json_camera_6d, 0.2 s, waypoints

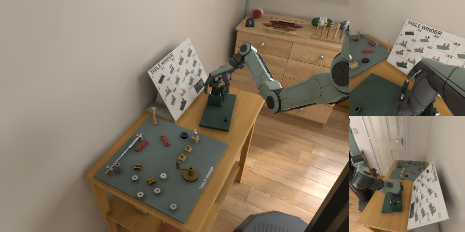R 219 -124 1450, -8 92 39, -96 -18 23, 56, tips 20 5 148, 21 107 150, 8 53 80, -14 50 71. Base. Camera 976, -2 -75 -66
{"arm": {"position": [0.219, -0.124, 1.450], "rotation": [-0.278, 0.357, -0.892, -0.957, -0.181, 0.226], "gripper": 0.056, "thumb": [0.020, 0.005, 0.148], "index": [0.021, 0.107, 0.150], "middle": [0.008, 0.053, 0.080], "ring": [-0.014, 0.050, 0.071]}, "base": [0.000, 0.000, 0.000]}

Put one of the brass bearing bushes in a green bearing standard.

{"arm": {"position": [0.219, -0.142, 1.435], "rotation": [-0.277, 0.355, -0.893, -0.957, -0.179, 0.226], "gripper": 0.060, "thumb": [0.019, 0.003, 0.148], "index": [0.020, 0.110, 0.150], "middle": [0.008, 0.053, 0.087], "ring": [-0.014, 0.049, 0.078]}, "base": [0.000, 0.000, 0.000]}
